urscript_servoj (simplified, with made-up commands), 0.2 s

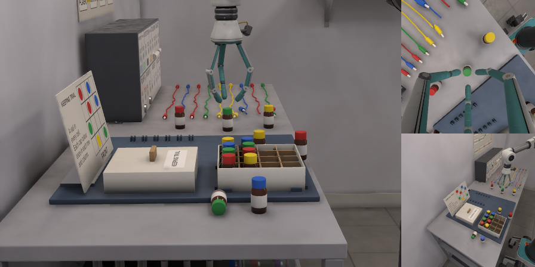R joints 122 54 -124 105 -78 75 117, 498 -231 93, 0 0 -100, -32 95 0, 42, tips 0 -28 199, 24 14 199, -24 14 199. Torso joints 287. Base. Camera 412 1347 403, 10 -96 -25, -100 -9 -2
servoj([2.1317, 0.9383, -2.1627, 1.8405, -1.3573, 1.3094, 2.0425])
rq_move(193)
set_thumb([0.000, -0.028, 0.199])
set_index([0.024, 0.014, 0.199])
set_middle([-0.024, 0.014, 0.199])
set_torso([0.287])
set_base([0.000, 0.000, 0.0000])

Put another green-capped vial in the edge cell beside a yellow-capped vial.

servoj([2.1215, 0.9422, -2.1684, 1.8371, -1.3708, 1.3043, 2.0383])
set_middle([-0.025, 0.014, 0.199])
set_base([0.000, 0.000, -0.0001])
